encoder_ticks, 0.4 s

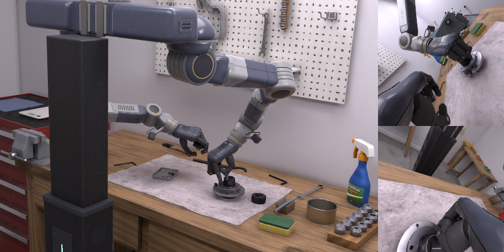R joints 19 77 -125 58 -46 71 56, 419 -104 64, 0 -1 -100, -84 54 0, 0, tips 21 44 80, 18 43 123, 6 43 74, -10 40 66, -22 39 60. L joints 57 34 -90 81 91 -38 -87, 501 39 101, 40 -32 -86, -15 90 -40, 9, tips 18 -30 106, 18 -64 108, 6 -44 74, -10 -40 66, -21 -39 60. Torso joints 789. Base. Camera -932 -957 677, 78 57 -26, 60 -80 4
2268,2919,631,2709,1525,2851,2683,0,21,44,80,18,43,123,6,43,74,-10,40,66,-22,39,60,2693,2438,1026,2968,3078,1613,1057,9,18,-30,106,18,-64,108,6,-44,74,-10,-40,66,-21,-39,60,789,0,0,2048

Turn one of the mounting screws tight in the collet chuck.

2462,2941,561,2942,1572,2405,3113,0,21,44,80,17,50,125,6,43,74,-10,40,66,-22,39,60,2688,2440,1029,2966,3080,1613,1058,8,18,-31,106,18,-64,107,6,-43,74,-10,-40,65,-21,-39,60,788,0,0,2048
